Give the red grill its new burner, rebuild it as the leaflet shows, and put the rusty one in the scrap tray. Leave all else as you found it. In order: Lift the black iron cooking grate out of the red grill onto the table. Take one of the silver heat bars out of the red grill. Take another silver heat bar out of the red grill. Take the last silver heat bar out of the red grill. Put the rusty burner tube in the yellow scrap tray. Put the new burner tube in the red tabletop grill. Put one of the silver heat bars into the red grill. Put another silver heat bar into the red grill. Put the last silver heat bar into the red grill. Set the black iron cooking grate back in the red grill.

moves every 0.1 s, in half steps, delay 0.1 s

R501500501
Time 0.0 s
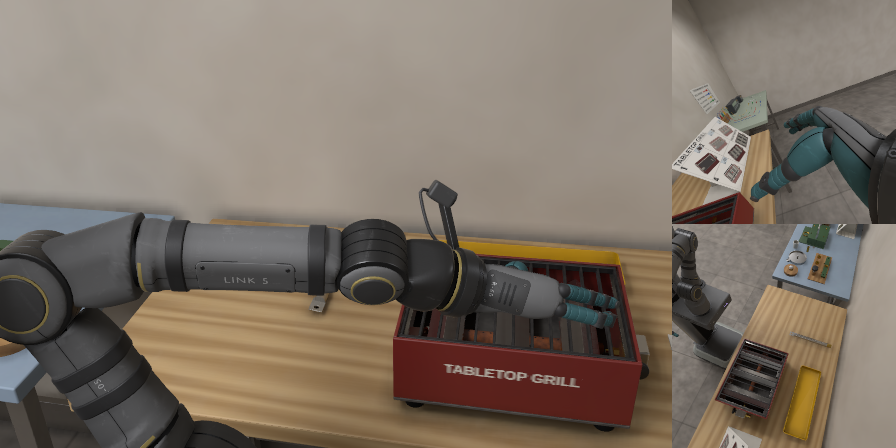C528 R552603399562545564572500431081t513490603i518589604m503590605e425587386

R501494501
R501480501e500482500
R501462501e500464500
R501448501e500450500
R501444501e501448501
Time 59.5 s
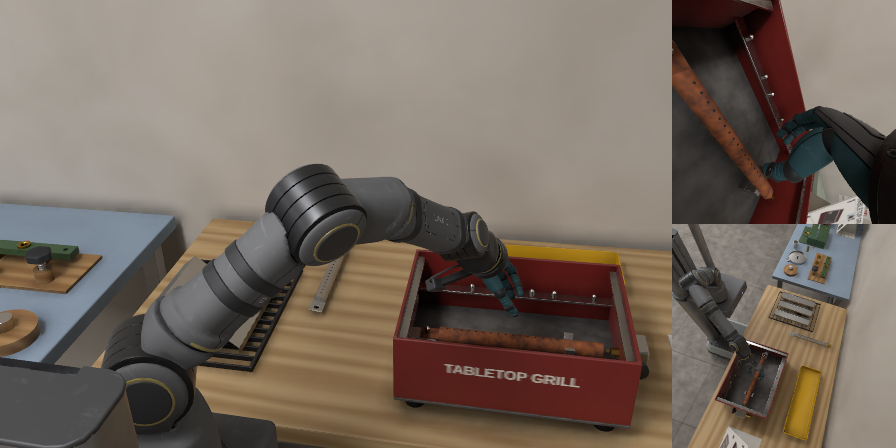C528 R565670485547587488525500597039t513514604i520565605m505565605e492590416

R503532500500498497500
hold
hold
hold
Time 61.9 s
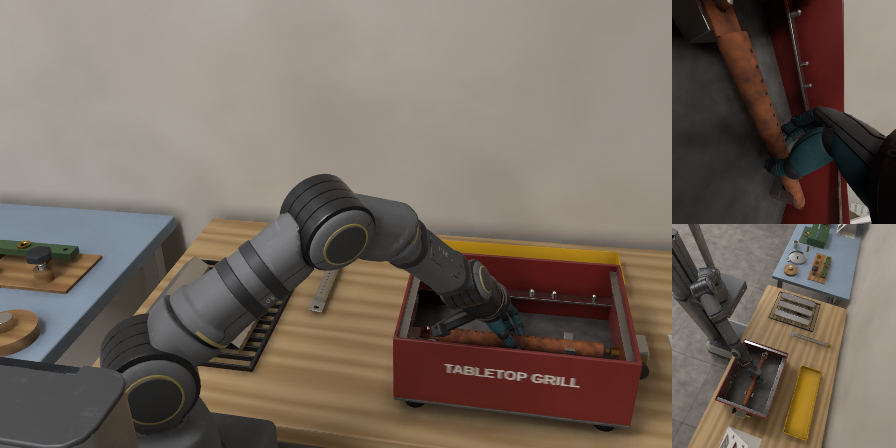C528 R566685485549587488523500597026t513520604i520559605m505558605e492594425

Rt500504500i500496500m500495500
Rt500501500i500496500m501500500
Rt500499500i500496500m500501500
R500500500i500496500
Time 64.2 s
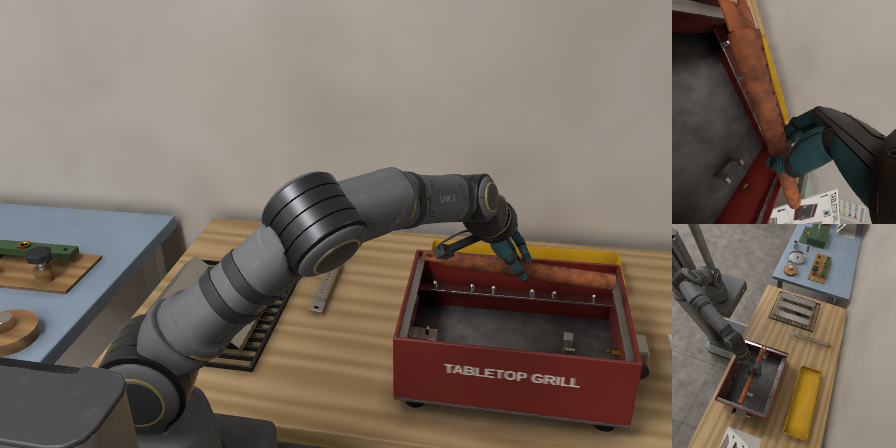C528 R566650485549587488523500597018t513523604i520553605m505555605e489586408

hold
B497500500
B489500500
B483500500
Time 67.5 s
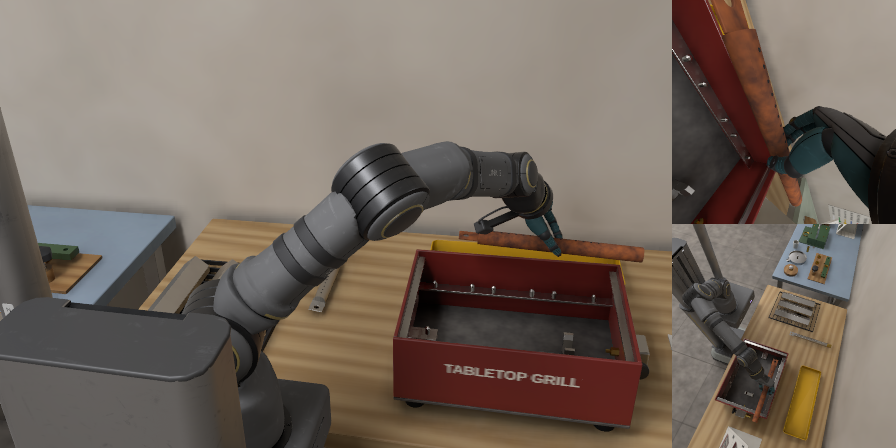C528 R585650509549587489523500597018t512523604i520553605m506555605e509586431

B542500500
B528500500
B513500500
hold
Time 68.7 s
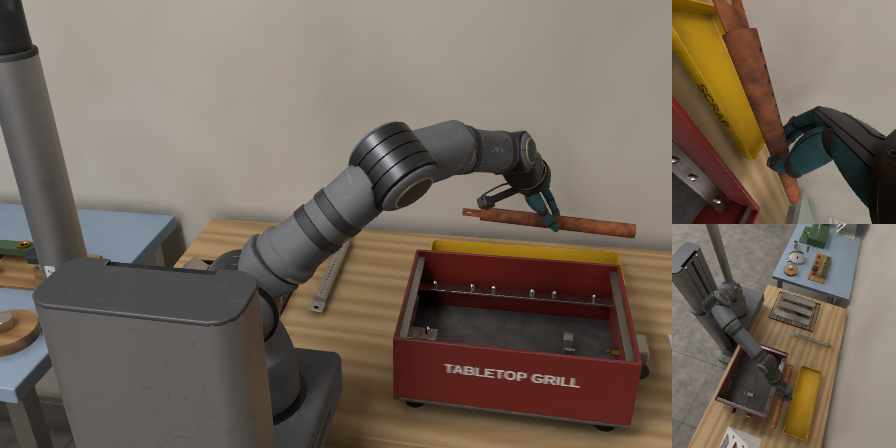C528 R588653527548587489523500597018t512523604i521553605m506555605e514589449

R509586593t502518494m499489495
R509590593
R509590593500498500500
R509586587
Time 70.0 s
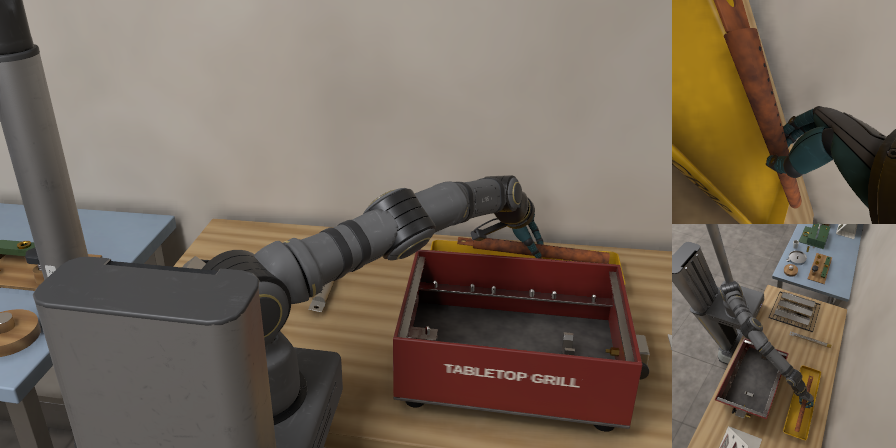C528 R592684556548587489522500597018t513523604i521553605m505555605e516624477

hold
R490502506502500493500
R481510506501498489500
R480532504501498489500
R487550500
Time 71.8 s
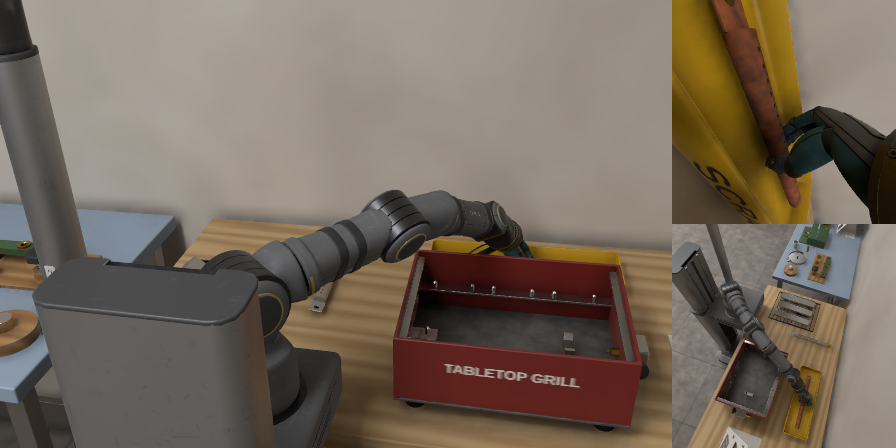C528 R589696557554584490521498598021t513521605i520553605m506555605e515626480

Rt500499500i500503500m500502500
Rt500499500i500504500m500503500
Rt500496500i501508501m500506500
Rt500495499i501510501
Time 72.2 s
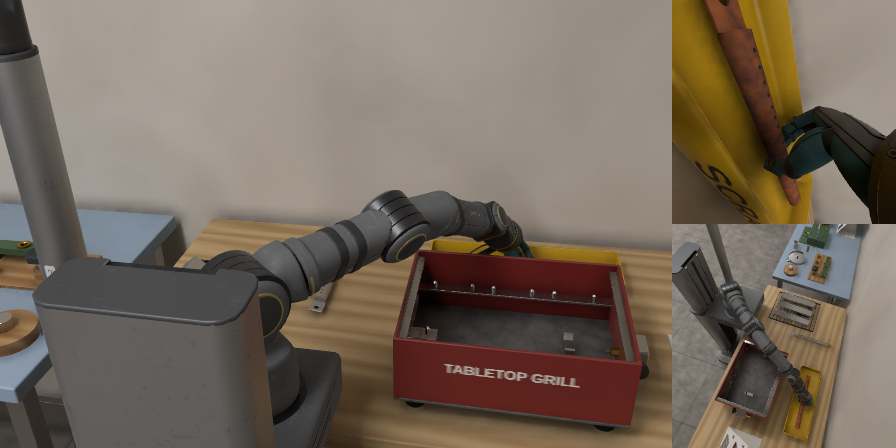C528 R589696557554584490521498598026t513519605i520556604m506559605e515626480

Ri500511501m500504500
R500502500t499498500i500510501
Ri500508500
hold
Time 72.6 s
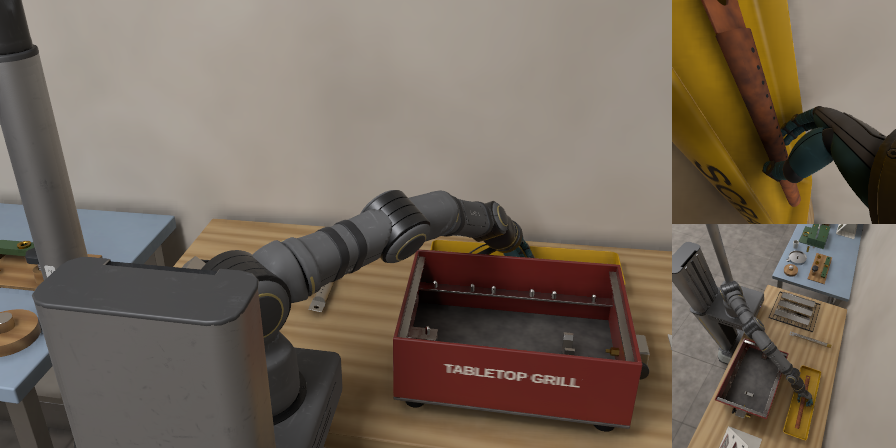C528 R589696557554584490521498598037t513515604i520565605m506563605e515626480

Rt500501500
Ri501501500
Ri501500501
Ri501499501
R500498500i501499501
R500484500i501498500
R496466501
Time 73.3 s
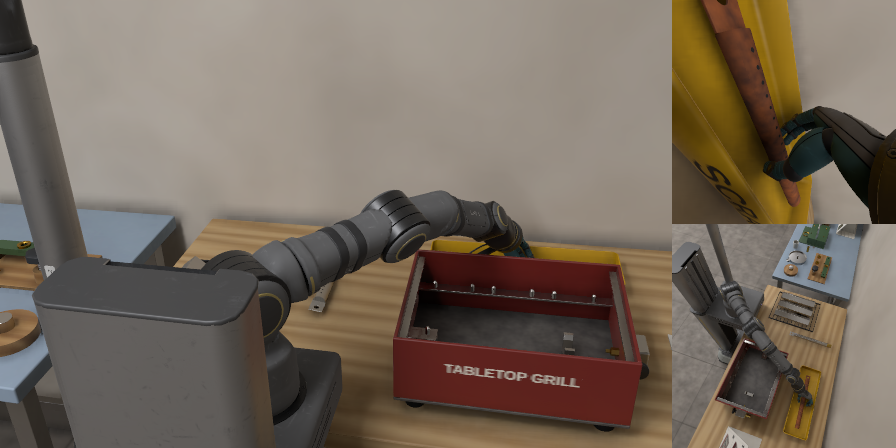C528 R589696557554584490521498598037t513515604i520566606m506563605e515625480

R481440503503506503500i500497500e498440491
R463428506505516506500t500498500i499500500m500502500e483418499
R441438508508526509500i499500500e465412514
R426460509509534511500t500499500
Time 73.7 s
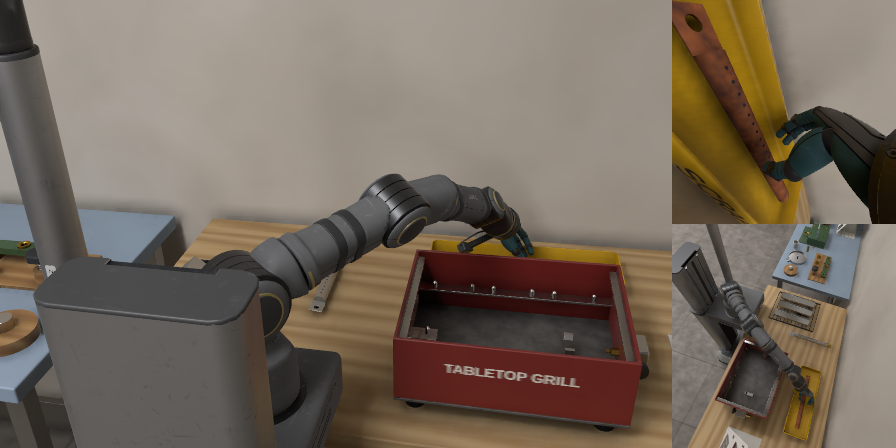C528 R585685558551585489527496596037t513515604i520564606m506564605e512613480

R417478508510538512500
R417488508510540512500
R416494509509540513500
R416498509509540513500
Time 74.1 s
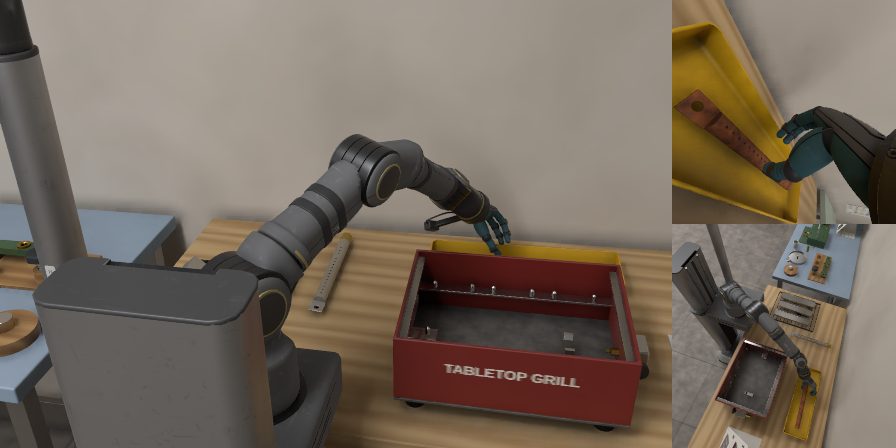C528 R570682559542589484549493587038t513514604i520565606m506565605e501602486

R414500508512540514500
R414500508512540514500
R414500508512540514500e465486514
R416500509509540513500
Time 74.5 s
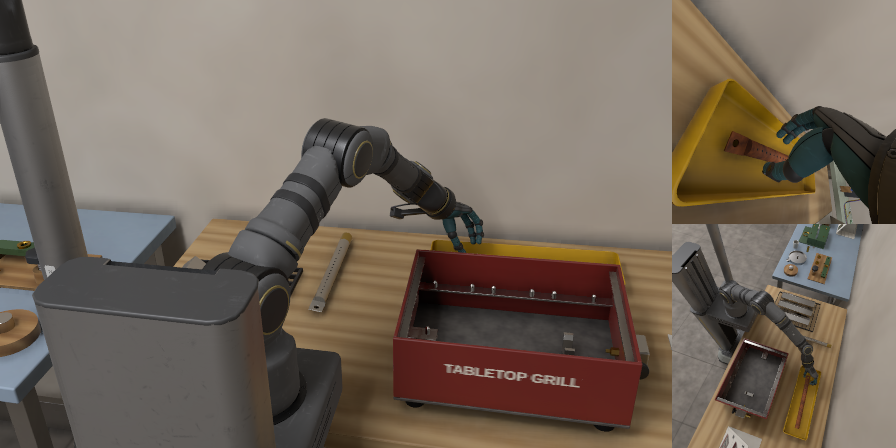C528 R554682561530594481569492572038t513514604i520565606m506565605e492598490

R416500509509540513500
R416502509509538513500
R414502508510538512500
R416502507510538512500
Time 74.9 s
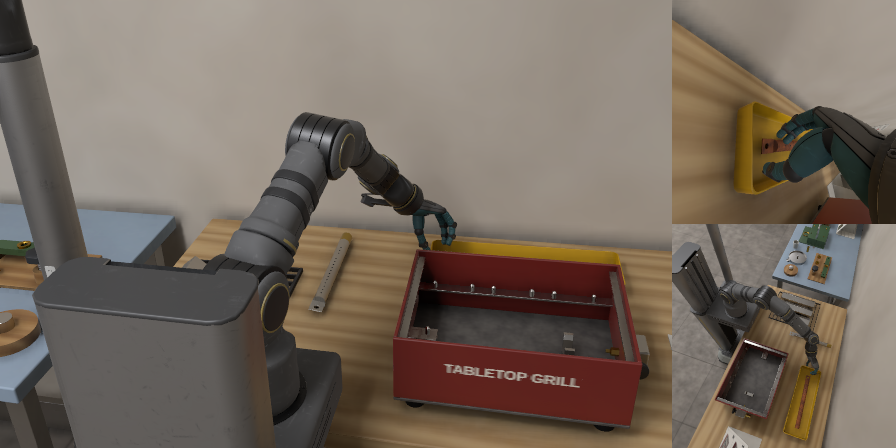C528 R539682563517597482585494552038t513514604i520565606m506565605e486597492

R414500508510540512500
R417500508510540515500
R417502508510538515500
R417502508510538515500
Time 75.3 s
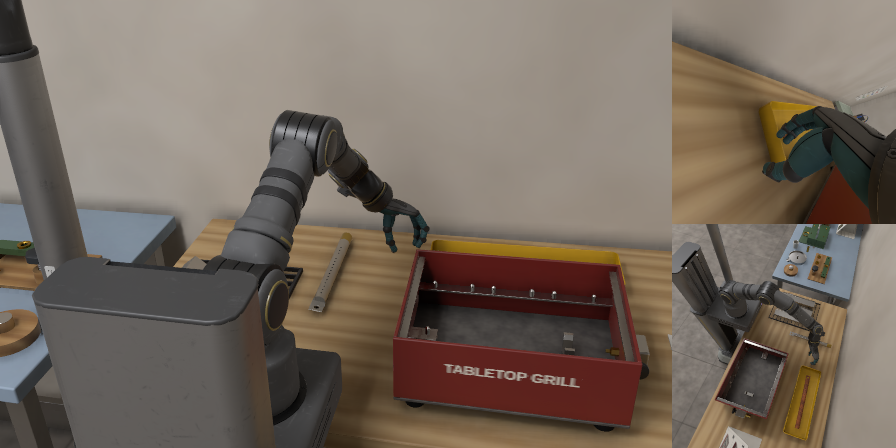C528 R523682565505599486596499529038t513514604i520565606m506565605e481597494

R416502507510538512500e479508513
R416502507510540512500
R416504507510538512500
R416506507509538513500
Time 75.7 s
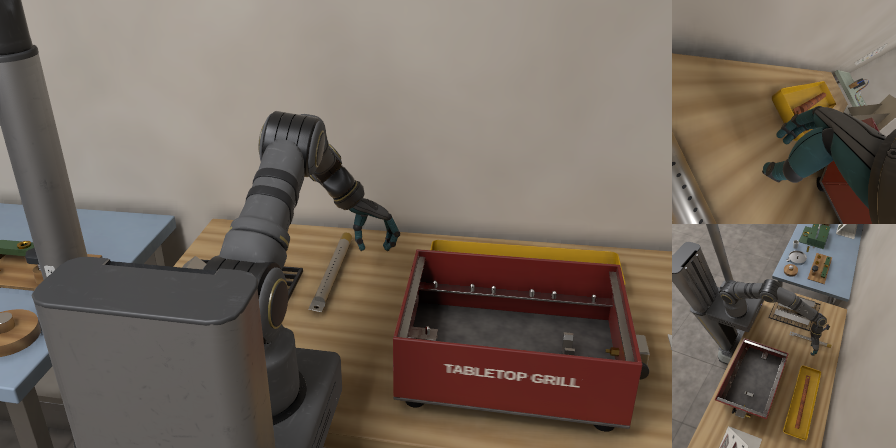C528 R507683566495600493600505504038t513514604i520565606m506565605e476598496

R420512505509536513500
R429516506509534511500
R446522504508526509500
R464524502505516506500
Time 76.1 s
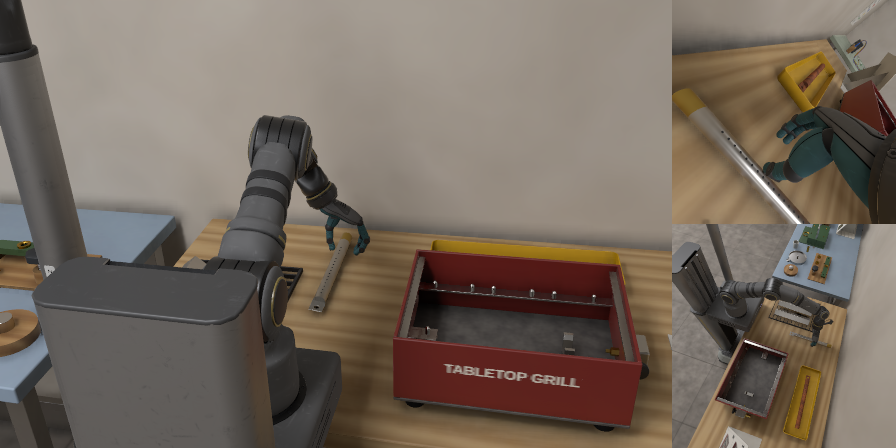C528 R492685568487599501598513483038t513514604i520565606m506565605e472601499

R484516500503508503500
R494508500
hold
hold
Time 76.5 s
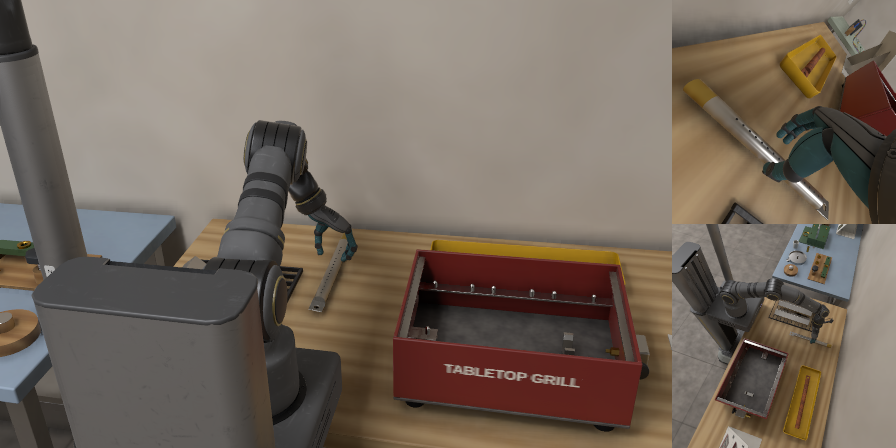C528 R489688568486599504596515478038t513514604i520565606m506565605e471603499

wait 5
R503498500
R504498499
hold
R502500499
hold
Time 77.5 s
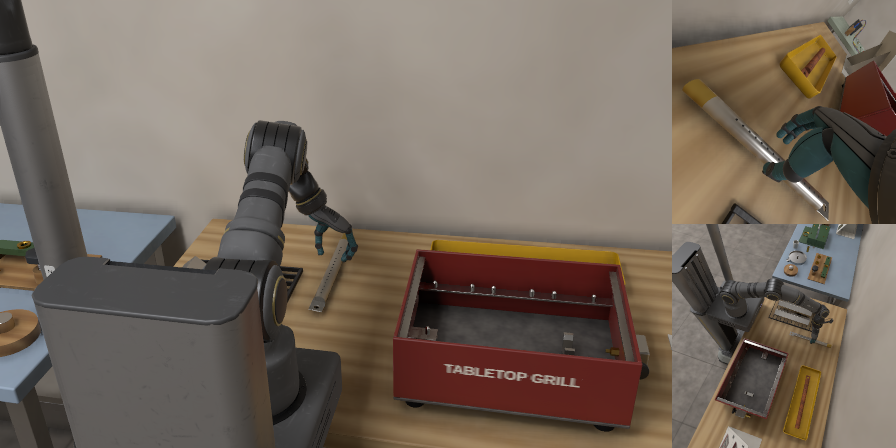C528 R489688568486599504596515478038t513514604i520565606m506565605e471602499

hold
R502512499498500501500
R502524496
R502532496
R502532499t500503500i500497500m500498500
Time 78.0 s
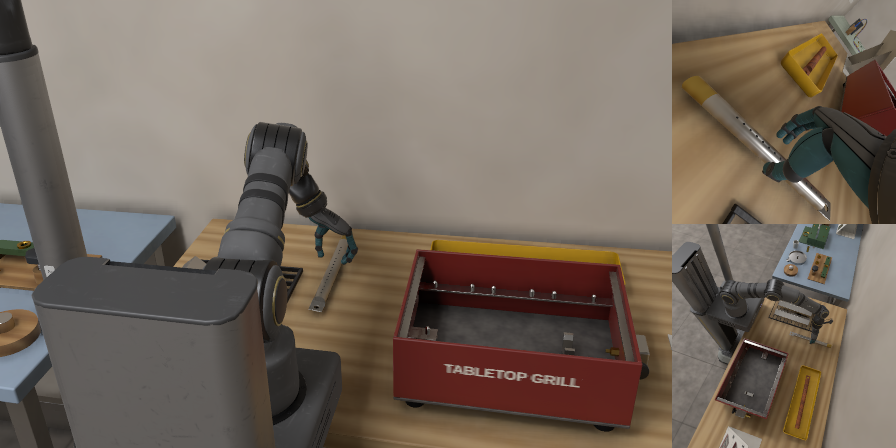C528 R489691568485599503596515478038t513514604i520565606m506565605e472604500

R500530500t500505500i500494500m500495500
R500526500
R502516499t500504500i500494500m500495500
Rt500504500i500494500m500495500
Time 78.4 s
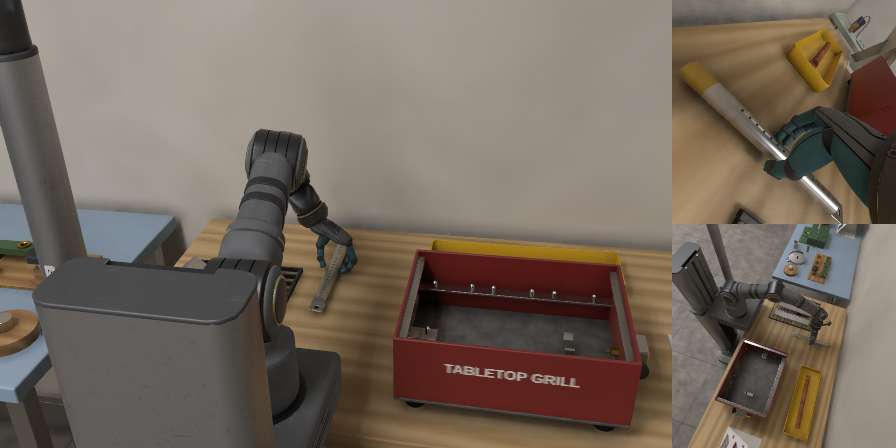C528 R489696568485599503596515478029t513518604i520559606m506560605e471607501

Ri500494500m500495500
R500500500t500504500i500494500m500495500
Rt500499500i500499499m500495500
Rt500501500i500497499m500499500
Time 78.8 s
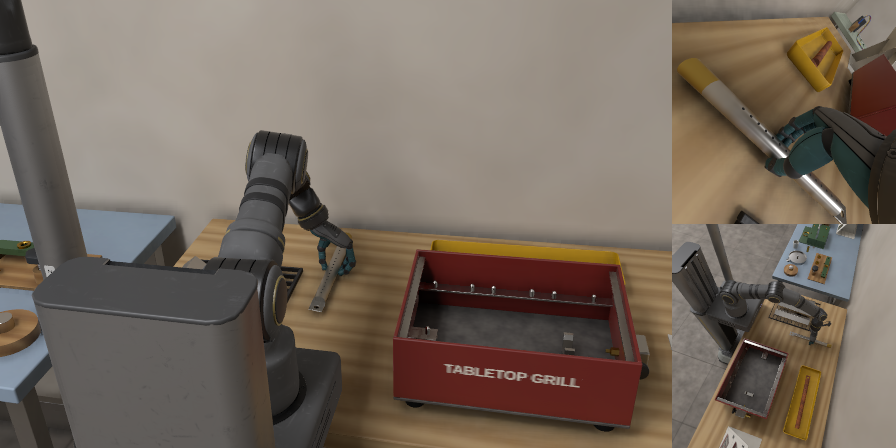C528 R489697568485599503596515478022t513520605i520554606m506555605e471607501

Rt501509498i499494498m500498499
Rt501517496i499491498m499495498
Rt502521494i499489497m499492497
hold
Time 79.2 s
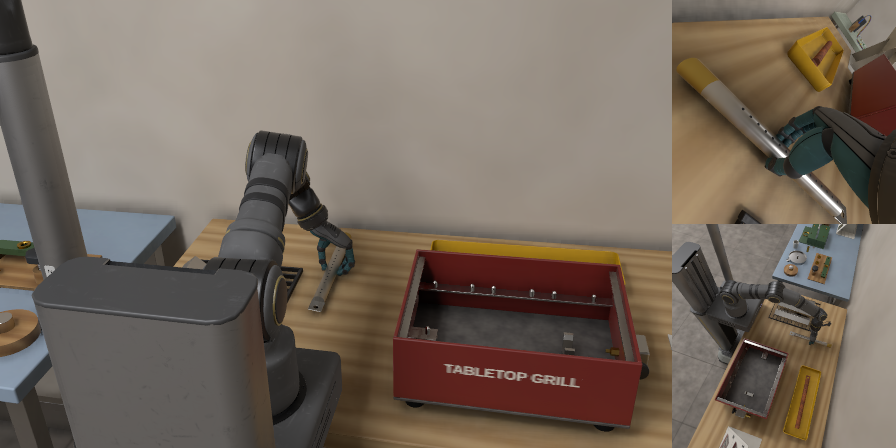C528 R489697568485599503596515478020t513521604i520553606m505554605e471607501

Rt502520494i498488497m500492497
R500496500
R500482500
R502460499
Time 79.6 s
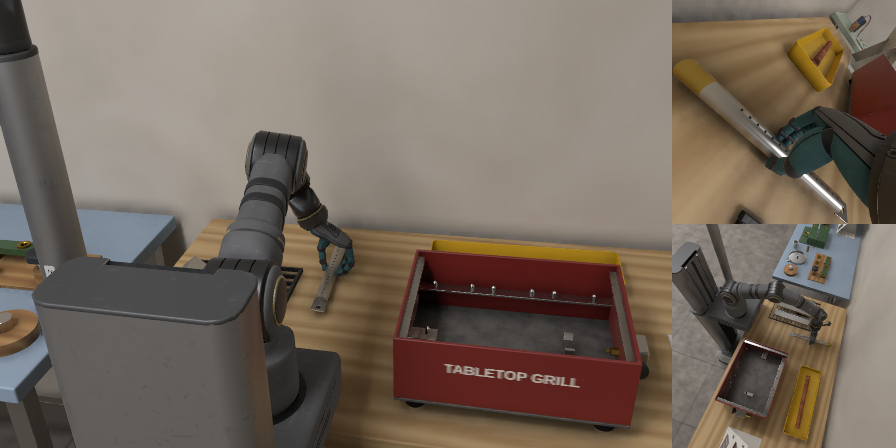C528 R489697568485599503596515478019t512522604i520553606m506554605e471607501

R503426500
R505400496500502500500
R509382489500506500500e511442470
R519380479500512500500
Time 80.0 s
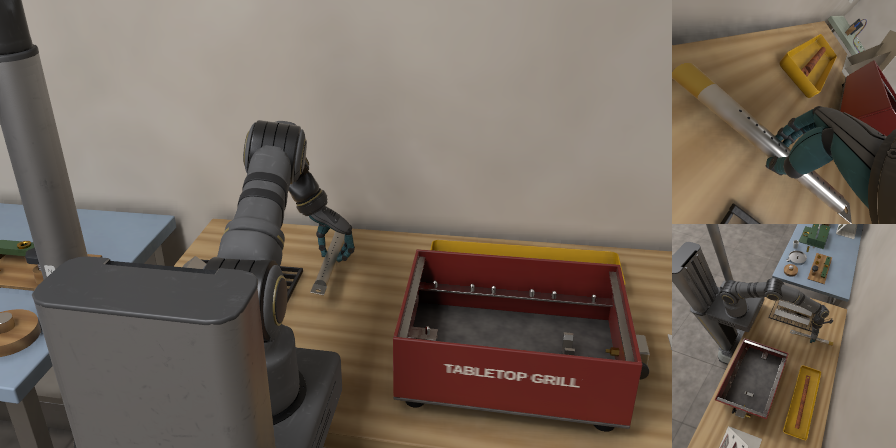C528 R489683568485599503596515477019t512522604i520553606m506554605e472598497

R538390462497522500500
R552408444496530498500
R566434430495538497500
R572458422496542495500
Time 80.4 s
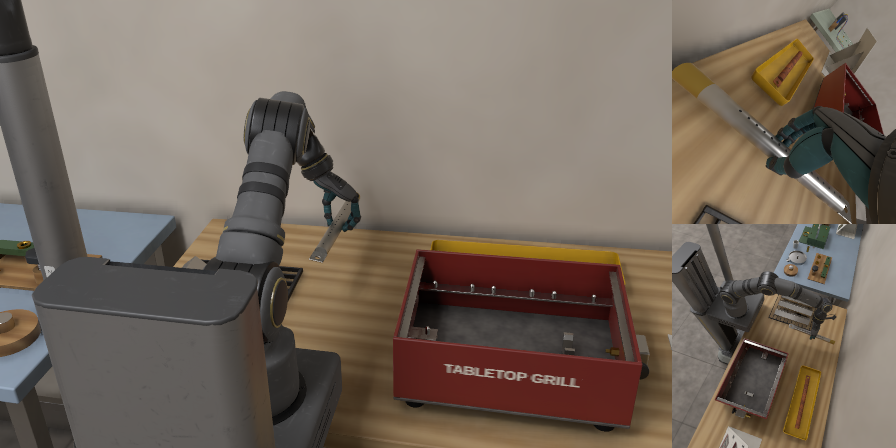C528 R496664560486599505592514464019t512522604i520553606m506554605e474588490

R574474420495544497500
R575480419495544497500
R574480420495542497500
R574482420496542495500
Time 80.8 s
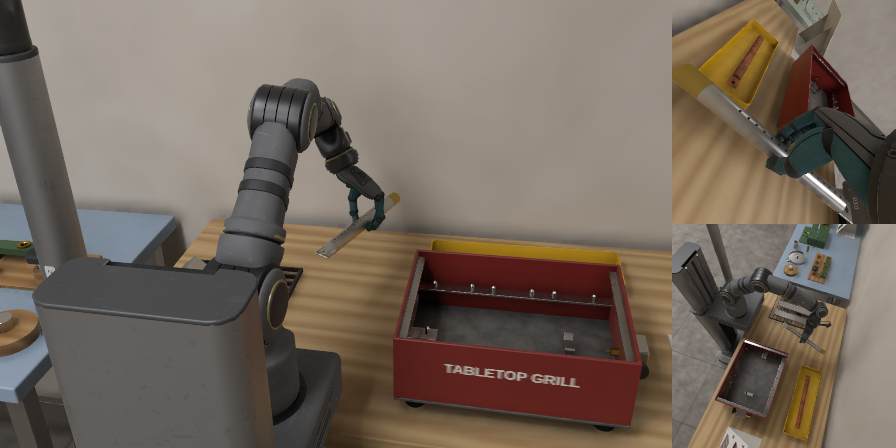C528 R509659546490599505579511440019t512522604i520553606m506554605e478583484

R574480420496544495500
R575482422496544495500
R575480422496544498500
R572482422496542498500
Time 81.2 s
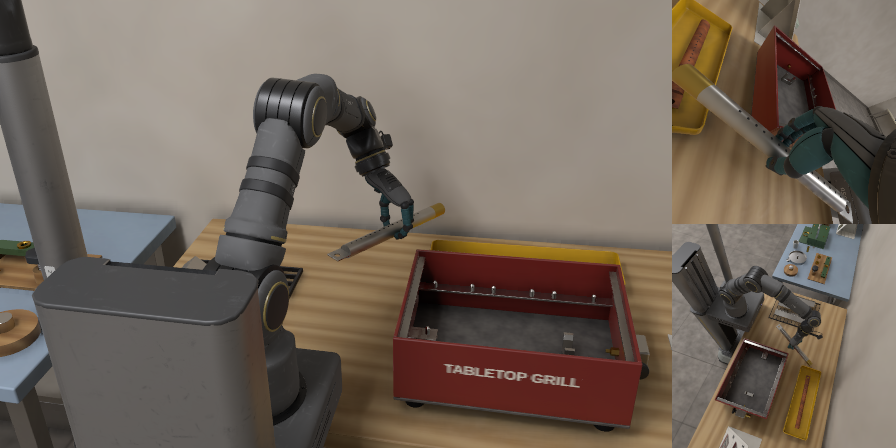C528 R522656531494600505561508421019t512522604i520553606m506554605e481580479

R572482422495542497500
R572482422496542495500t504520494i498488496e530496480
R572480422496544495500
R574480420496544495500
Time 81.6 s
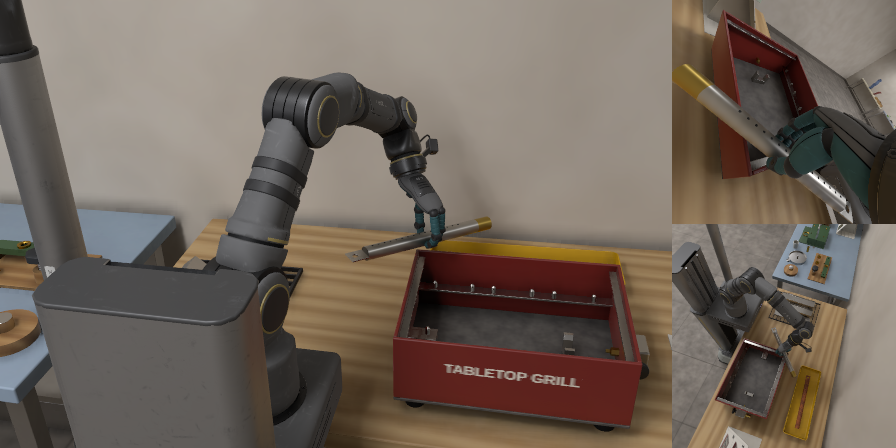C528 R535653517497600504537505407019t513522605i520553606m506554605e486579475

R572482422495542497500
R574482423495542497500
R572482422496542495500
R572486422496542495500
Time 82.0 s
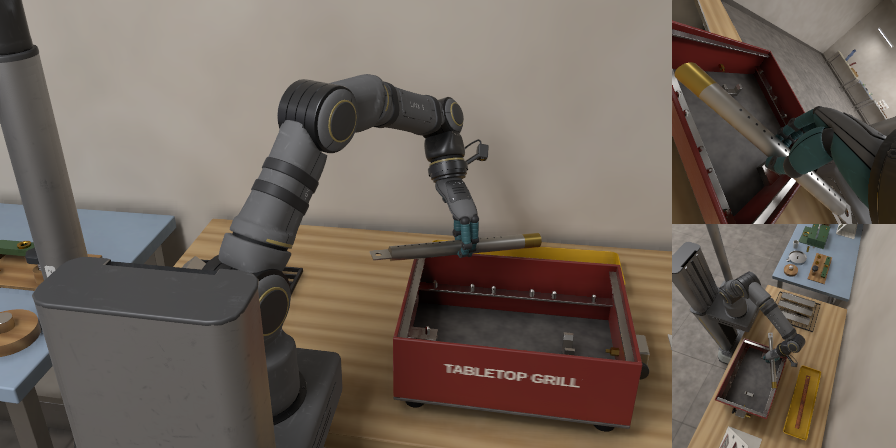C528 R549650502500600502511502401019t513522605i520553606m506554605e492581473

R571504423496542495500
R569528427497540497500
R555564442497532497500
R538594459497522497500
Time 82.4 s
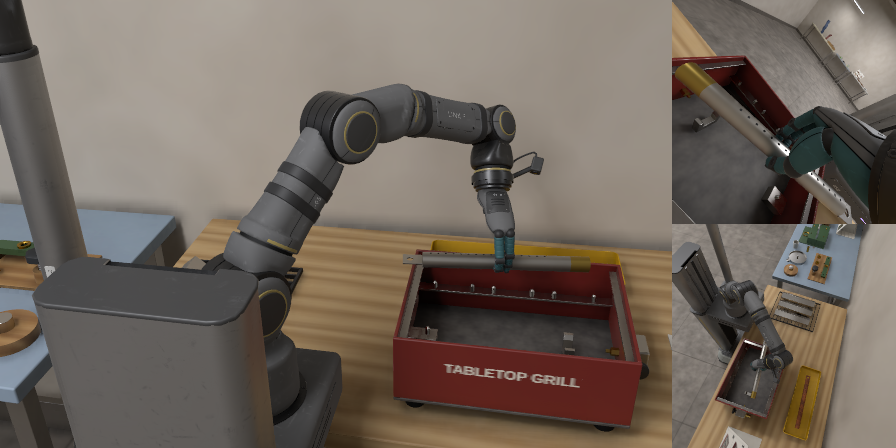C528 R561652488502600500485500401019t513522605i520553606m506554605e500586472

R519610479499512498500
R509608492e530542511
R502586499
R498558501
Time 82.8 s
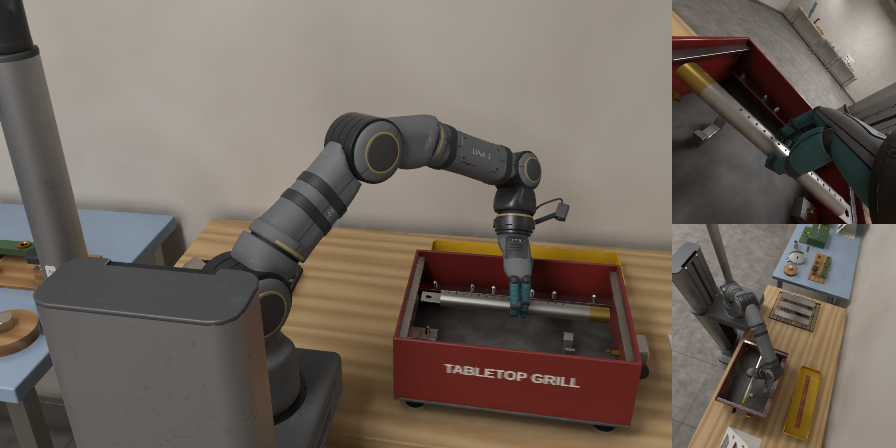C528 R565672484502600499477499403019t513522605i520553606m506553605e506594475

R498528501
R498510501
R500500500
hold
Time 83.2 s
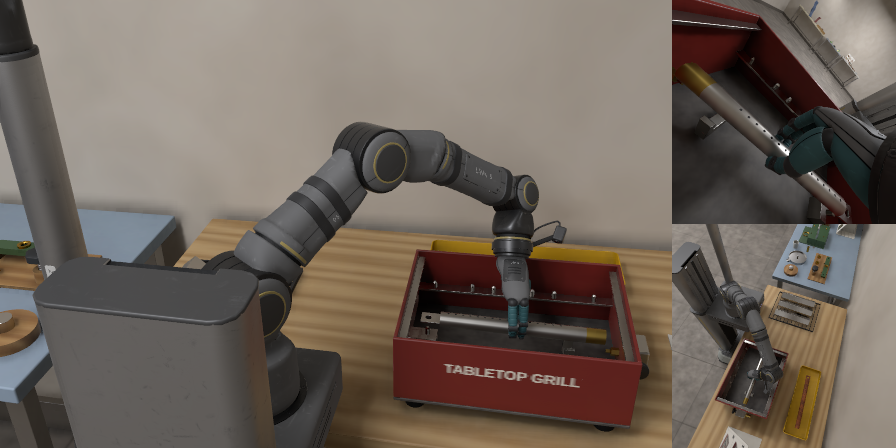C528 R565678484503600499477500403019t513522605i520553606m506553605e507596475

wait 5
R498498501
hold
hold
R498502501497500497500
R498504501496500495500
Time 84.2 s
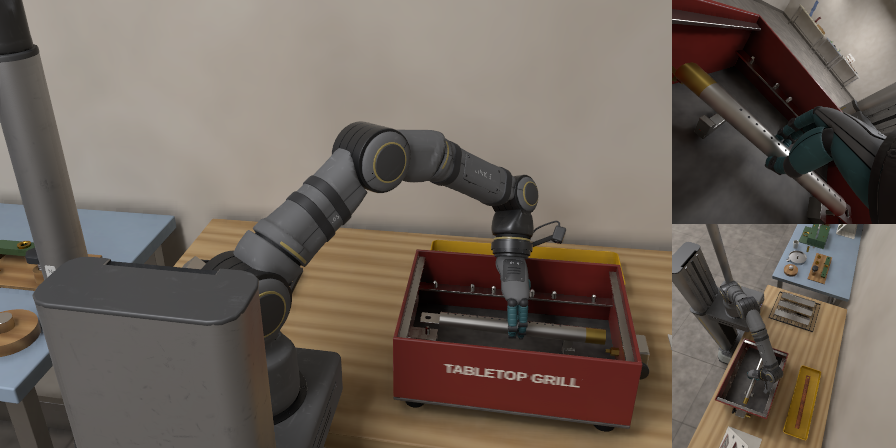C528 R565678484503600499477499403019t513522605i520553606m506553605e507596475

R498508501495500494500
R498508501495500494500
R498512501
R498514501
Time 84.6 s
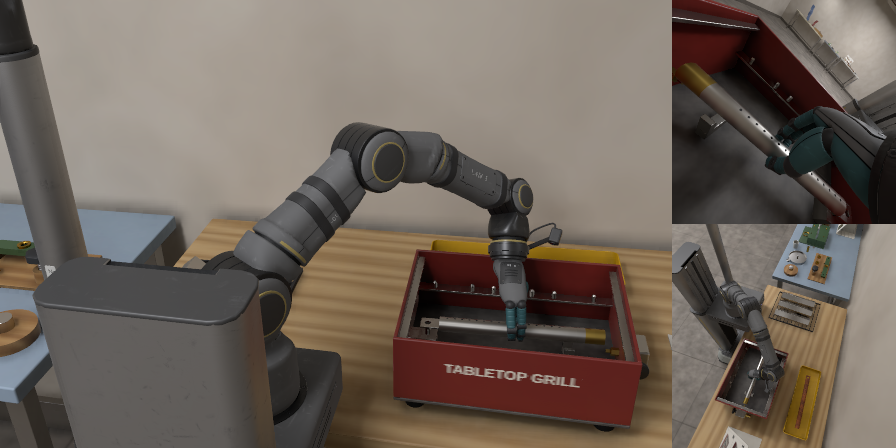C528 R565679484507600496477497403019t513522605i520553606m506553605e506597477

R499514498
R500514500
R500512500t502520494
R500512500
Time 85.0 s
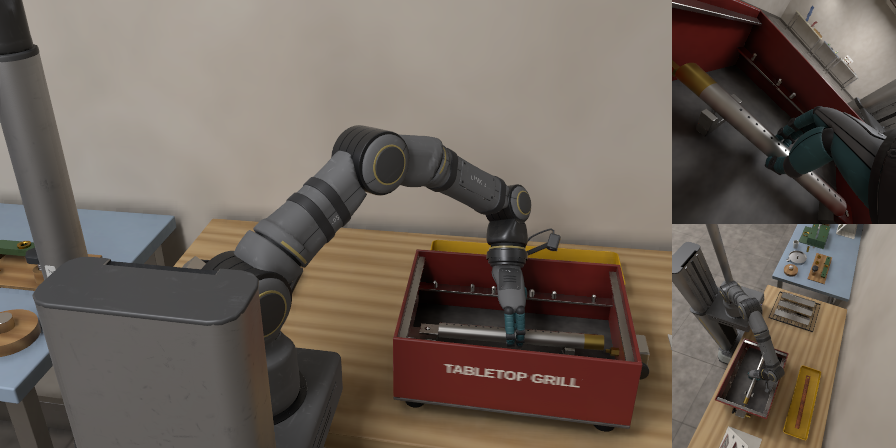C528 R565682484507600495477497403019t513522605i520553606m506553605e507598477

R500508500
hold
hold
hold
